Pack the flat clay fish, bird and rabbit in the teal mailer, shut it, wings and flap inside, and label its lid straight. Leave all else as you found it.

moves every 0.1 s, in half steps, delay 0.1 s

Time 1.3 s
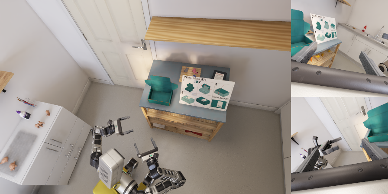C561 R448784317459507591587531538110e503844262 L421803356596507528528489405110e327856360

hold
L496498504499498504500
L488496510496496510496
L472494520489492520500
L454492531484488532497
L436492535483484541500
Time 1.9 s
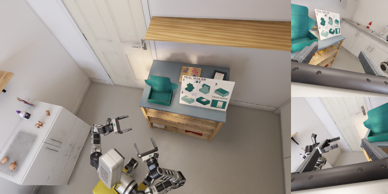C561 R448784318459507591587531537110e503844262 L415802360592523532536486408104e324846362

L424496536481484543497
L413504536480484544500
L406512535481486546500e456440488
L399518531481486546500e437440476
Re501500499 L392524529483486544495e430448463
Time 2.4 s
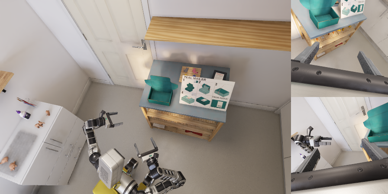C561 R448784318459507591587531538110e503844262 L391804370568564536554490416101e313828360

L389530529484488540500e431462456
L390534528484490537497e441480458
L393538525487490534500
L393542522489492531500
L396546522492492526500
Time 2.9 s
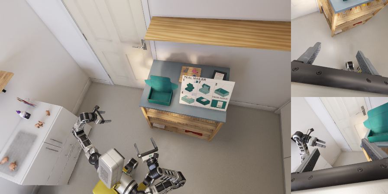C561 R448784318459507591587531538110e503844261 L361813377539587530563499423093e296823348

L399548522493494521495
L403552521495496517500e436494419
L406556521496496513497e441490411
L409560521e448486404
L414562520503498500500e458488405
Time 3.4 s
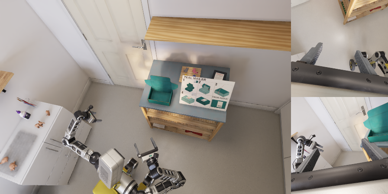C561 R448784317459507591587531538110e503844262 L334829383526593527566504425085e280820325

L423566520505500491500e467496407
L431568520507502484496e475508419
L447556515507502484500
L468538511507502487500
L483520506505502491500
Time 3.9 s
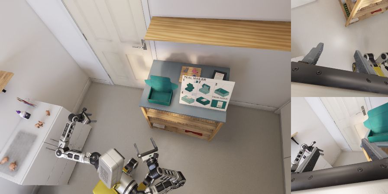C561 R448784317459507591587531538110e503844262 L318844387537587532566500424081e274822306

L494508503
hold
hold
L500500500
R500498500 L500498500
R500490500e499490501 L500490500e500490500
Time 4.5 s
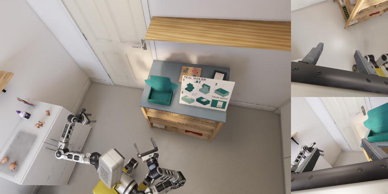C561 R448784317459507591587531537110e503844262 L317845388538586533565500424081e274822305

R500478500e499478501 L500478500e500478500
R500468500e500468500 L500468500e500466500
R500460500e500460500 L500460500e500464503
R500452500e500452503 L500452500e500460503
R500450500e500450503 L500450500e500456503
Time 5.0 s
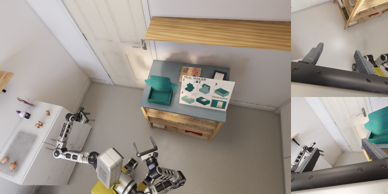C561 R448774318459507591587531537110e503834262 L317835388538586533565500424081e274814306

R500456500e500456500 L500456500e500456500
R500456500e500456500 L500458500e500456500
R500458500e500458500 L500458500e500458500
R500462500e500462500 L500460500e500460500
R500464500e500464500 L500464500e500462500
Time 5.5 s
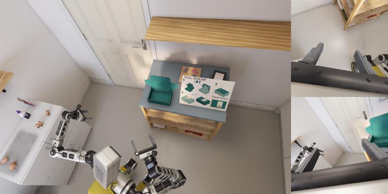C561 R448762318459507591587531537110e503822262 L317823388538587533565500424081e274802306

R500464500e500464500 L500464500e500464500
R499464499e500464500 L500464500e500464500
R500464500e500464500 L500464500e500464500
R500464500e500464500 L500464500e500464500
R500464500e500464500 L500464500e500464500
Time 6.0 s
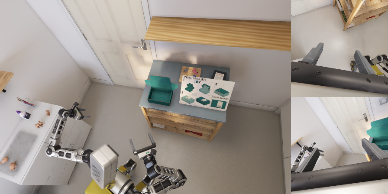C561 R448752318459507591587531537110e503812263 L317813388538586533565500424081e274792306

R500464500e499466499 L500466500e500464500
R500460500e500460500 L500460500e500460500
R500460500e500460500 L500460500e500460500
R500462500e501462499 L499464499e500462500
R500464500e501464499 L500462500e500462500
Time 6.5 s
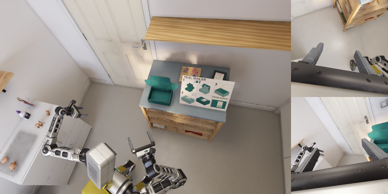C561 R448741318459507591587531537110e504802262 L317803387538586533565500424081e274782306

R500464500e500464500 L500464500e500464500
R500464500e500466500 L500464500e500464500
R500466500e499466499 L500466500e500462500
R500470500e498472496 L500470500e500462497
R500478500e498480496 L500478500e500470497
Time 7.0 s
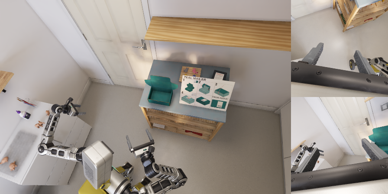C561 R448732318459507591587531538110e503792262 L317793388538586533565500424081e274771306

R500490500 Le500482497
hold
hold
hold
hold
B502500501
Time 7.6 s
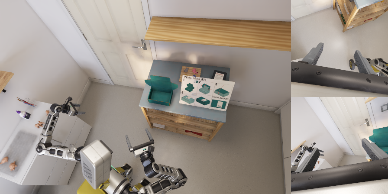C561 R448731318459507591587531537110e503791262 L317792387538586533565500424081e274769305

B511500508
B525500520
L502500504 B540501531
L502502504 B551502538
B555502541
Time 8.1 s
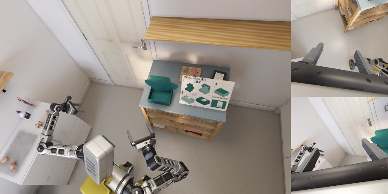C561 R450731332453507588585531543110e511791285 L315792393536586535570500429081e278769309

B554502541
B547502536
B536501528
B521500517
L500498497 B507500504
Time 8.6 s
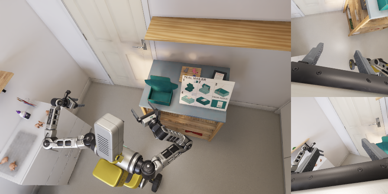C561 R452731362441507581578531554110e518791319 L310793404531587539579500439081e284769315

B503500493
B506500484
B513500475
R504502504 L504500504 B519500466
B524499458
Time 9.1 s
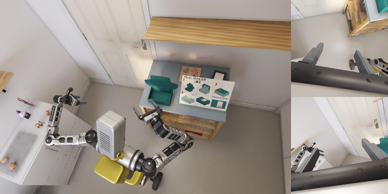C561 R458731363446507584581531550110e522791316 L318792413533586538576500435081e289769328

B528499451
R503500500 L501500501 B531498444
B534498437
B537498432
L503500500 B540498427
